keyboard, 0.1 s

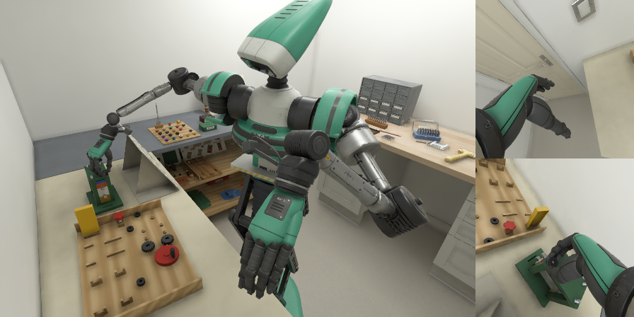R -548 602 968, 0 100 1, -48 1 -88, 16, tips 15 32 124, 24 62 125, 5 62 124, -10 43 56, -22 42 51. L 51 397 341, 0 100 0, 55 0 84, 96, tips 15 12 123, 21 -106 124, 4 -106 125, -13 -107 122, -28 -104 102. Base. Camera 1631, 1 48 88, 100 -2 0

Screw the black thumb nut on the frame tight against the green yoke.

R> e6 x15
